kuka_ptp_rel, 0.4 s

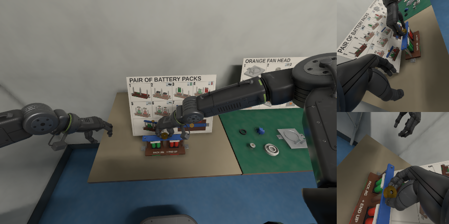R joints 103 30 -125 113 79 -24 17, 443 -9 112, 0 -1 -100, 33 94 -1, 22, tips 9 23 104, 20 57 105, 6 57 105, -8 34 48, -18 34 44. L joints 112 77 -126 125 93 -39 -12, 421 235 157, 0 0 -100, -57 82 0, 40, tips 12 -13 104, 19 -66 105, 5 -66 105, -8 -34 55, -18 -33 50. Torso joints 731. Base. Camera 132 -3 600, 68 -5 -74, -7 -100 0

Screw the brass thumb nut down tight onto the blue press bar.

R: PTP_REL {A1 -8.40, A2 0.86, A3 9.57, A4 6.16, A5 -22.57, A6 -23.18, A7 37.14}
R: GRIP(5.8)
R: SET_thumb({thumb_x 2.7, thumb_y 7.9, thumb_z -5.9})
R: SET_index({index_x -0.4, index_y -4.6, index_z -1.4})
R: SET_middle({middle_x -0.4, middle_y -5.0, middle_z -1.9})
R: SET_ring({ring_x -0.4, ring_y 1.0, ring_z -1.0})
L: PTP_REL {A1 -0.01, A2 0.11, A3 -0.02, A4 0.01, A5 0.04, A6 0.01, A7 -0.13}
